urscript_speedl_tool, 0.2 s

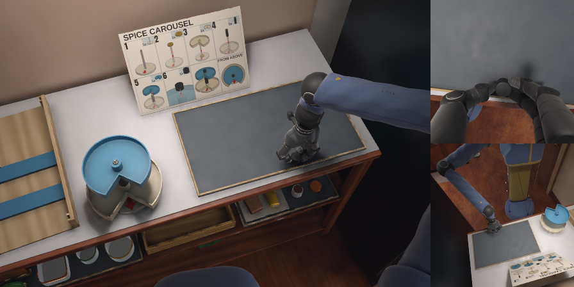R 262 1304 725, -1 100 1, 93 0 36, 24, tips 0 -24 177, 15 21 178, -15 23 178. Base. Camera 1339, 0 86 51, 100 0 0

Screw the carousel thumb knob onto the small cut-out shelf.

speedl(in_tool([0.000, 0.000, 0.000, 0.00, 0.00, 0.00]), a=5)
rq_move(242)
set_thumb([0.000, 0.021, -0.006])
set_index([0.000, -0.011, -0.001])
set_middle([0.000, -0.015, -0.001])
set_base([0.000, 0.000, 0.00])
